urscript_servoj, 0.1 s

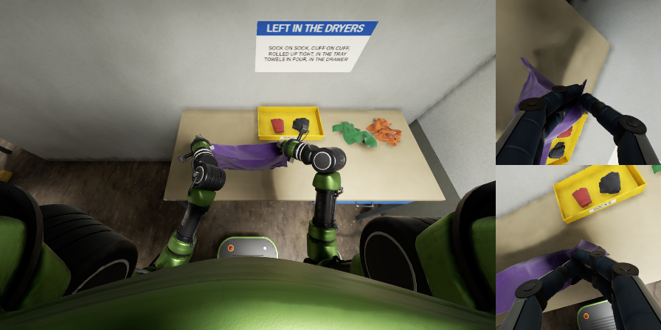R joints 2 -12 138 42 -79 102, 488 -153 1202, 60 3 -80, -22 -95 -20, 0, tips 0 -5 146, 12 5 147, -12 5 147. L joints -26 -17 135 -57 -58 -131, 488 182 1202, 61 22 -76, 72 27 65, 0, tips 0 10 147, 12 -4 147, -12 -7 148. Torso joints 828. Base. Head 0 63. Camera 95 0 1814, 45 0 -89, 0 -100 0
servoj([0.0285, -0.2115, 2.4135, 0.7304, -1.3830, 1.7793]) # right
rq_move(255) # right
set_thumb([0.000, -0.005, 0.146]) # right
set_index([0.012, 0.005, 0.147]) # right
set_middle([-0.012, 0.005, 0.147]) # right
servoj([-0.4524, -0.3017, 2.3578, -0.9886, -1.0172, -2.2916]) # left
rq_move(255) # left
set_thumb([0.000, 0.010, 0.147]) # left
set_index([0.012, -0.004, 0.147]) # left
set_middle([-0.012, -0.007, 0.148]) # left
set_torso([0.828])
set_base([0.000, 0.000, 0.0000])
set_head([0.0002, 1.0996])

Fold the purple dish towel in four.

servoj([0.0325, -0.2117, 2.4126, 0.7334, -1.3841, 1.7757]) # right
set_thumb([0.000, 0.020, 0.131]) # right
set_index([0.012, -0.015, 0.137]) # right
set_middle([-0.012, -0.015, 0.137]) # right
servoj([-0.4505, -0.3020, 2.3584, -0.9873, -1.0156, -2.2929]) # left
set_thumb([0.000, -0.017, 0.131]) # left
set_index([0.012, 0.016, 0.136]) # left
set_middle([-0.012, 0.016, 0.136]) # left
set_base([0.000, 0.000, 0.0001])
set_head([0.0013, 1.0991])
